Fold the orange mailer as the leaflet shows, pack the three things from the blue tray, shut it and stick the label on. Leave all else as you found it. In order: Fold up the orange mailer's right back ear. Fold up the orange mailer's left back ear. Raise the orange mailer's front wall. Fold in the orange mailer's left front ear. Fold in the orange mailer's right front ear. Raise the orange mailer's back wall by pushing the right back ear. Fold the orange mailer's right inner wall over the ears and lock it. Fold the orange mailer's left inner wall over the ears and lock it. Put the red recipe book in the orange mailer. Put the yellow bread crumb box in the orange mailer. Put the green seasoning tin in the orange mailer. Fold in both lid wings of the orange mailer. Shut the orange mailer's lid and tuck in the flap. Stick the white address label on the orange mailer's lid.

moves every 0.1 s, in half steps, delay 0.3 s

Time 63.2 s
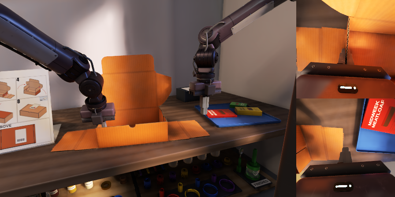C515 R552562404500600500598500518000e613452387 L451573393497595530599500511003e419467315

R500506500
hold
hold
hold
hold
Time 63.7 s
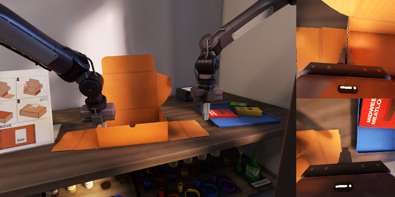C515 R553567404500600500599500510000e612455386 L451573393497595530599500511003e419467315

R499498498
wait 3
R500518500 L502518496502502493500
R498534501 L503516498501502489500
R499534498 L503516498503500490500
R497526500
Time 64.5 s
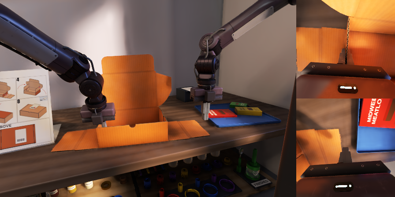C515 R553567404500600500599500510000e612455385 L451573393497595530599500511003e419467315

R490516497
R486504498
R484500499
R487498500
R489492499
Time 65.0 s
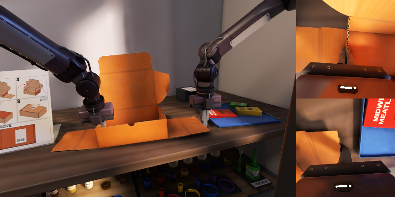C515 R552574404500600500599500510000e609459385 L451573393501595531599495511003e418467314

R486482498
R482470499e500488510 L503518498500502500500
R476462498e500484513 L503518498500502503500
R470454498 L503518498501502504500
R470448498 L503518498500502503500
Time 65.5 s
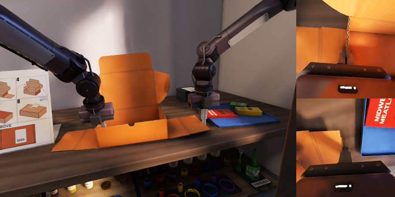C515 R551572403501600500599499510000e608459385 L451573393501595531599496511003e418467314

R468444497
R465442497502500503500 L502518496500500500500
R460440498511500511500
R459442496519502521500
R455450494522502526500
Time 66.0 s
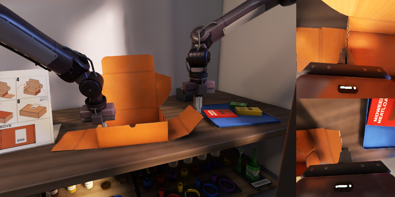C515 R544559403500600500599500510000e608455388 L451573393497595531599500510003e419468315

R452458494524504524500 L502518496
R448466495526504523500e520494490
R445476494524504522520
R442482497523506517500
R440488498525508513540
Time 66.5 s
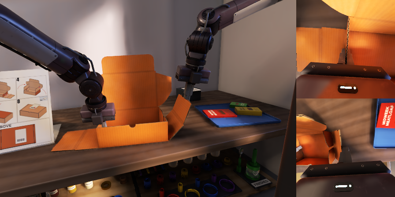C515 R532545402481596520598518510000e616452385 L451573393497595531599500510003e419468315

R443494498524506514500
R450502501519506515540
R458510505517506515540e473510511
R462514504512506516540e470508513
R466520506506504518500
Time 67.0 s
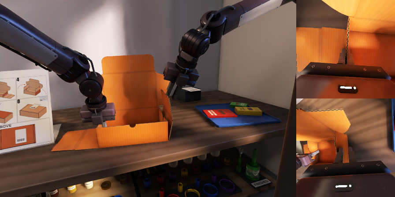C515 R516541401468585542595530510023e614455384 L451573393497595531599500511003e419468315

R472526506502500519500
R482532506499500518500
R486534505499500518500
R489536509
R489532511500500500491
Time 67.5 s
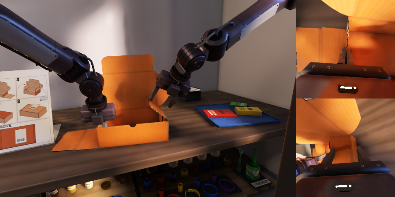C515 R507547402457576549589544509071e608459386 L451573393497595531599500511003e419468315

R489526506499500488500
R491520502500500477482e465510507
R493516501504500469500e458512507
R496514501503500465476e457518500
R497512500503500465500
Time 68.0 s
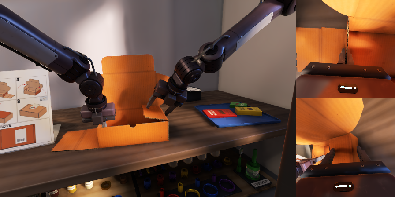C515 R504555404457576548589545509071e603463385 L451573393497595531599500511003e419468315

R494512499504500466492
R497514500503500465500
R496516498501500469492
R499524498501498482500
R498534497499498496492
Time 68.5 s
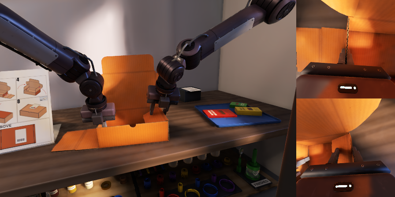C515 R505558404485584552599512510041e592468384 L451573393496595531599500511003e419468315

R499542498
R496542498
R499534498e485500504
R499524498
hold
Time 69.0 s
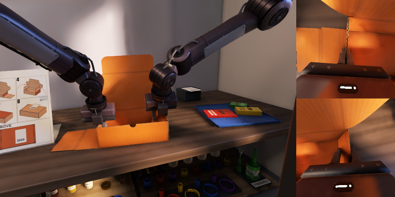C515 R506565404495585553599499510030e586473381 L451573393496595531599500511003e419468315

R500506497498502501490
R504502499500502500490
R507500499500500500490
R513498500
R514496499500500497490
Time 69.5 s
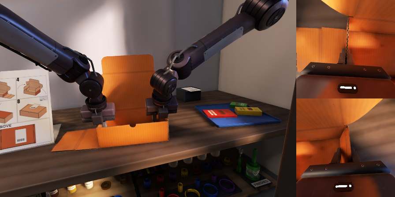C515 R506568404494585552599500510029e584473381 L451573393497595531599500511003e419468315

R513498500501500494490
R511500501501500494490
R507500502499502496490
R504500502500502497492
R501500502500500497494
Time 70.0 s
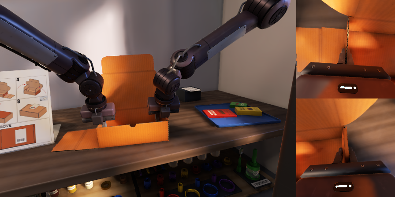C515 R508568404493585553599501511018e586472382 L451573393497595531599500510003e419468315

R500500500500500497495
R500500500499500498495
R500500500500500500495
hold
hold
R499508498500502500507 L501516494500502500522
